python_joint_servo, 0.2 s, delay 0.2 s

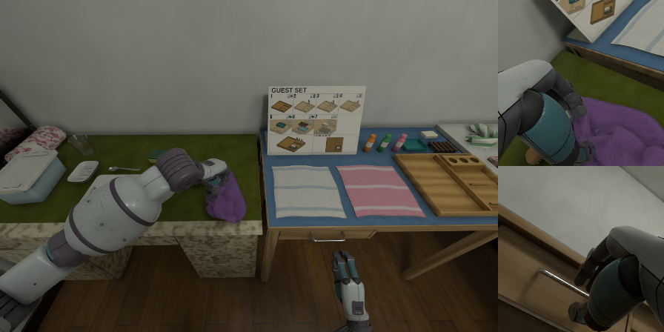R joints 6 45 -38 96 -120 -72 148, 465 -312 657, 97 1 -24, 24 0 97, 26, tips 21 35 153, 30 81 154, 5 81 154. L joints 57 41 -43 121 30 -75 33, 656 109 826, 5 0 -100, -93 36 -5, 40, tips 21 -28 153, 30 -88 155, 6 -89 154. Torso joints 438. Base. Head 0 46. Camera 216 0 1393, 70 0 -72, 0 -100 0
right.servo_j([0.100, 0.789, -0.670, 1.674, -2.087, -1.265, 2.586])
right.gripper.move(0.026)
right.move_thumb(0.021, 0.035, 0.153)
right.move_index(0.030, 0.081, 0.154)
right.move_middle(0.005, 0.081, 0.154)
left.servo_j([0.993, 0.717, -0.758, 2.119, 0.523, -1.314, 0.583])
left.gripper.move(0.040)
left.move_thumb(0.021, -0.028, 0.153)
left.move_index(0.030, -0.088, 0.155)
left.move_middle(0.006, -0.089, 0.154)
torso.move(0.438)
base.move(0.000, 0.000, 0.000)
head.move(-0.002, 0.800)

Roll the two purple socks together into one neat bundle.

right.move_thumb(0.022, 0.035, 0.153)
right.move_index(0.030, 0.082, 0.154)
right.move_middle(0.006, 0.082, 0.155)
left.servo_j([1.044, 0.716, -0.816, 1.998, 0.741, -1.144, 0.267])
